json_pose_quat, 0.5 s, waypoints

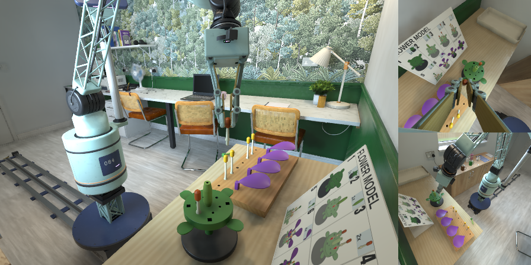R 893 -60 316, 21 -35 -91, -86 -50 0, 14. Camera 1133 -546 493, -53 76 -37, 83 56 -4
{"arm": {"position": [0.893, -0.060, 0.316], "rotation": [0.103, 0.848, -0.487, 0.180], "gripper": 0.014}}

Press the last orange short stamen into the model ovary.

{"arm": {"position": [0.904, -0.136, 0.233], "rotation": [0.119, 0.810, -0.546, 0.177], "gripper": 0.000}}
